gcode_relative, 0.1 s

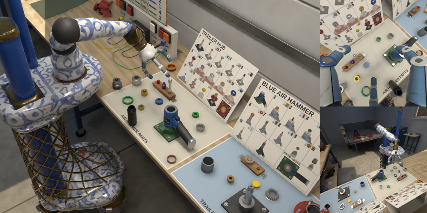R 393 -274 244, 45 -38 -81, -86 -41 -29, 116, tips 0 -67 147, 57 33 147, -57 33 147. Base. Camera -378 -1334 1231, 43 60 -68, 81 -58 0

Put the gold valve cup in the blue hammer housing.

G91 G1 X-2.2 Y15.7 Z-13.1 A2.2 B2.6 C1.5 S101.2
M100 (thumb) 0.0 2.1 0.1
M100 (index) -2.5 -2.3 0.0
M100 (middle) 2.5 -1.3 0.0
